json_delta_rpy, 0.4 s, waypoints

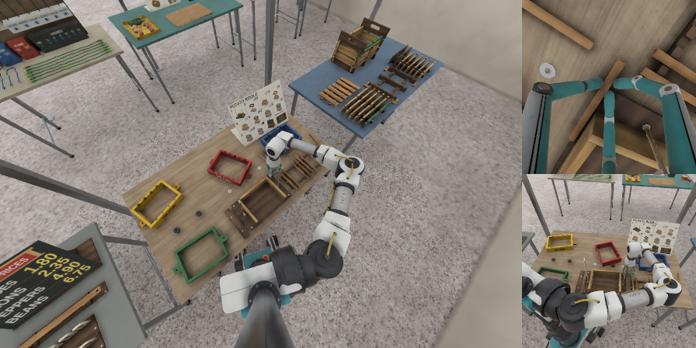R 567 -221 24, 0 0 -100, -90 -44 0, 14, tips 0 -16 200, 12 7 199, -9 6 200. Base. Camera 96 -23 1052, 42 -11 -90, -26 -97 0

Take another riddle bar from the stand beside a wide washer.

{"arm": {"position": {"x": 1.4, "y": -2.5, "z": 10.0}, "rotation": {"roll": -0.1, "pitch": -0.1, "yaw": 0.2}, "grip": 0.00, "thumb": {"thumb_x": 0.0, "thumb_y": 5.1, "thumb_z": -2.0}, "index": {"index_x": -3.6, "index_y": -2.7, "index_z": -2.0}, "middle": {"middle_x": 4.4, "middle_y": -3.2, "middle_z": -2.0}}, "base": {"forward": 0.0, "left": -0.7, "turn_left": 0.0}}
